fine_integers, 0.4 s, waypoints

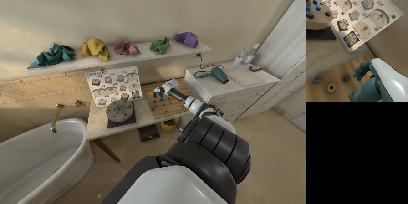R 439 -549 912, 2 1 -100, 100 0 2, 35, tips 15 22 125, 24 72 125, 6 72 125, -10 40 66, -21 39 59. Base. Head -47 48. Camera 44 -64 1558, 46 -49 -74, -73 -68 0
43882,-54908,91238,22141,22211,278,3458,1470,2210,12472,2356,7174,12503,642,7162,12545,-975,4040,6628,-2103,3945,5947,0,0,0,-8203,8372

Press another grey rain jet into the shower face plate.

42848,-59203,90086,23489,20829,53,3505,1485,2205,12477,2355,7161,12501,647,7180,12555,-982,4007,6580,-2149,3971,5916,-3,-3,0,-8197,8374
